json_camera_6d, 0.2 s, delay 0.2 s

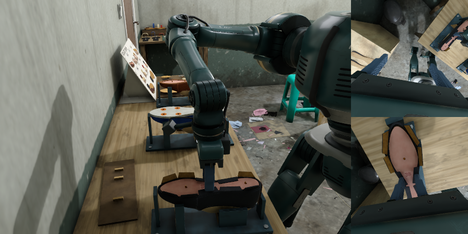R 76 146 640, 5 90 43, -2 -43 90, 27. L 289 -19 329, 5 90 43, -44 -37 82, 110. Base. Camera 541, -5 -90 -43
{"right": {"position": [0.076, 0.146, 0.640], "rotation": [-0.999, 0.054, 0.004, -0.020, -0.429, 0.903], "gripper": 0.027}, "left": {"position": [0.289, -0.019, 0.329], "rotation": [-0.895, 0.228, -0.383, -0.443, -0.366, 0.819], "gripper": 0.110}, "base": [0.000, 0.000, 0.000]}

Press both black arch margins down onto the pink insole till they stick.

{"right": {"position": [0.074, 0.156, 0.647], "rotation": [-0.999, 0.052, 0.004, -0.019, -0.431, 0.902], "gripper": 0.027}, "left": {"position": [0.288, -0.019, 0.329], "rotation": [-0.895, 0.228, -0.382, -0.443, -0.365, 0.819], "gripper": 0.110}, "base": [0.000, 0.000, 0.000]}
